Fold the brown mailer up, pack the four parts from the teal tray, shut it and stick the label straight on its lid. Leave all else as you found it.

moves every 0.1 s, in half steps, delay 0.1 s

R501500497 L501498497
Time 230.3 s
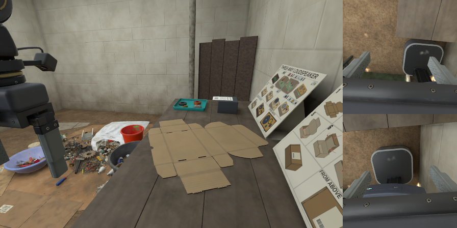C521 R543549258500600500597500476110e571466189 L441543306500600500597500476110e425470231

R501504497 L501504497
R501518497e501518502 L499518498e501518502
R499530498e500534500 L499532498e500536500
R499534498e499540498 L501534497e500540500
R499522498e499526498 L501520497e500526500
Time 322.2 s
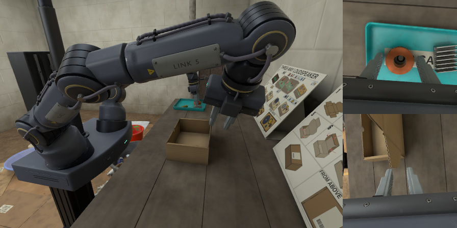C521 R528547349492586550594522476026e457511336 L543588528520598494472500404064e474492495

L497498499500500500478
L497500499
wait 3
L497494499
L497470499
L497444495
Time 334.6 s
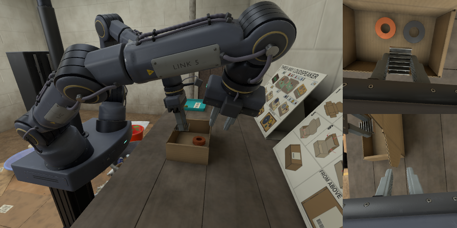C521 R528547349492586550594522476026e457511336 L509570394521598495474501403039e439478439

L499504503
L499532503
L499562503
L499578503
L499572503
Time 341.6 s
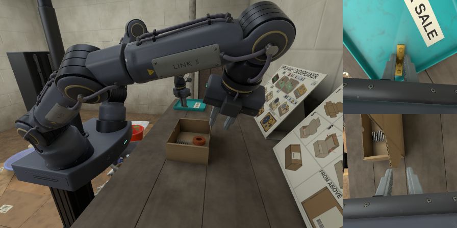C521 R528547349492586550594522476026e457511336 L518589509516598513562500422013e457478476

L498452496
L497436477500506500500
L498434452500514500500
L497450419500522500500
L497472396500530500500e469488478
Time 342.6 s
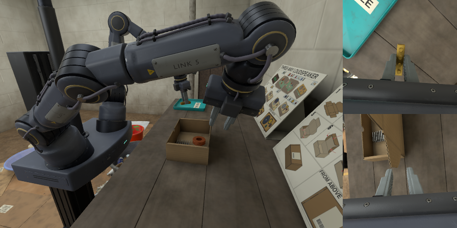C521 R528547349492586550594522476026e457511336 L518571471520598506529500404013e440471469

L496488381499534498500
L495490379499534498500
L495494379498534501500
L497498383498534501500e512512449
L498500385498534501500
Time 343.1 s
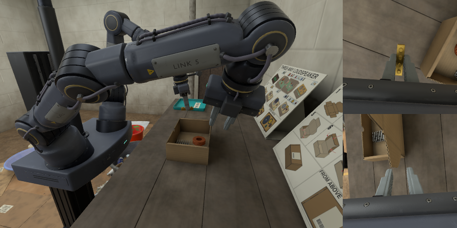C521 R528547349493586550594522476026e457511336 L518569439521598500498500400013e441473458

L496500381500534500500
L494500391499530498500
L494500431497520499500
hold
L499498503
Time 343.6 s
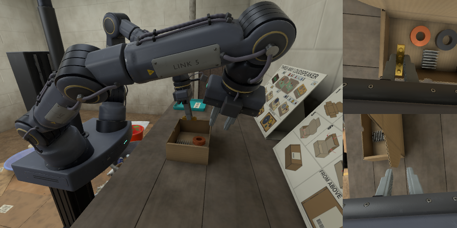C521 R528547349493586550594522476026e457511336 L517570414520598495474500404013e444476449

L500498504
L499504503
L499532503
L499562503
L499574503
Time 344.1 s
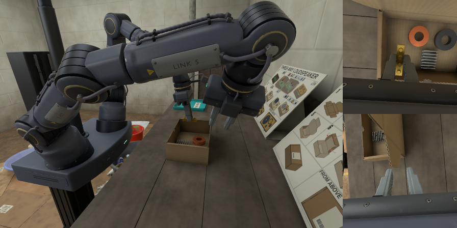C521 R528547349493586550594522476026e457511336 L517575414520598494474500403013e446477447

L499570503
L498552501
L496532502
L496512502
hold
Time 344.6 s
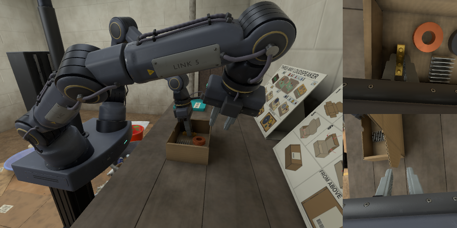C521 R528547349493586550594522476026e457511336 L517589414520598494474500403013e451481443

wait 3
L499498503
hold
L499498503
hold
hold
L499500503500500500511
hold
hold
L498490501
L498446501
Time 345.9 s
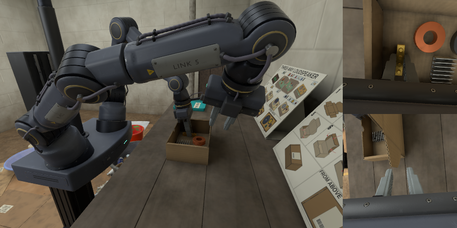C521 R528547349492586550594522476026e457511336 L517589414520598494474500403019e451480443

L500402504500504500500
L505390524500522500500
L512404550498542501500e491474583
L520424575496564502500e508484599
L525434590495580503500e518494603
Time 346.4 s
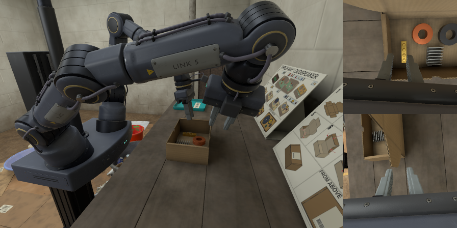C521 R528547349492586550594522476026e457511336 L519566421518598489454499411024e446474462

L532442589492588502500e526504588
L538446575488590499500e537512560
L551456544483590497500
L563464513478586496500
R498500501 L575472489473584496500
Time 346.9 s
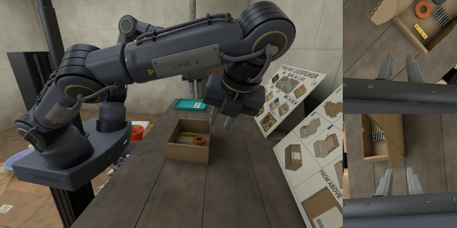C521 R528547349493586550594522476026e457511336 L530552438502595470405492471024e458478476

R497502504499500498500 L575478476472578494500
R492512511497500490500 L552496469478560496500
R485524519496500484500 L527514469485538496500
R477534525495502478500 L503528467493516499500
R478548531493502477500 L495536469497504499500
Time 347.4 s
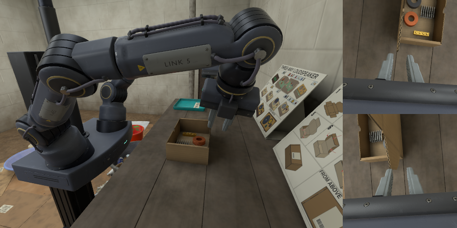C521 R526549351500587549596514475027e446503331 L544551432484588456403495526024e477491473

R488552524493500486500 L495528480
R500552518 L501512493
hold
hold
hold
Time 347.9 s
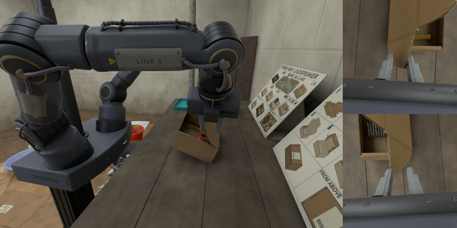C521 R524553355508588548597505475027e441499329 L543556429484588455404495526024e478492472

hold
L500498500
hold
hold
R502516504
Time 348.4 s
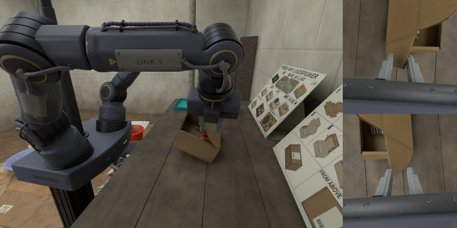C521 R524554355508588547597505475027e441499329 L543555428484588455404496526024e477491472

hold
hold
R501502502 L498498501
R500496500
R499494498
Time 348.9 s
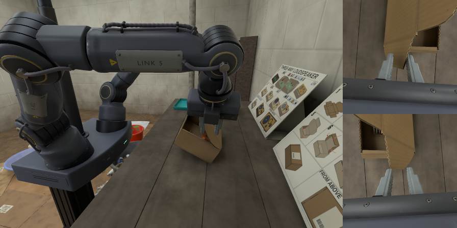C521 R524554355508588546597505475026e441499329 L544555428484588455404496526024e477491472

R498494496
R498494496
R500494496
R499490498
R497492499
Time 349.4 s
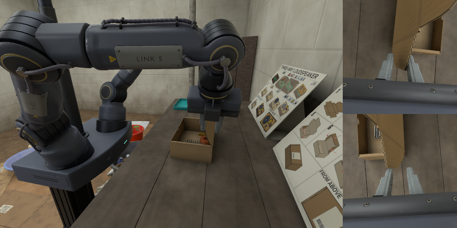C521 R524552354508588546597504474026e440499329 L544555428484588455404495526024e477491472

R497492499
R497492499
R497492499
R497494499
R497492499
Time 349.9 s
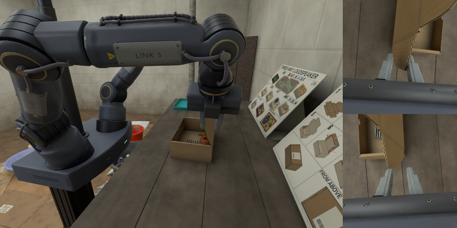C521 R524550353508588546597504474026e440498329 L544555428484588455404496526024e477491472

R497490499
R496486497
R497482495
R496486497
hold
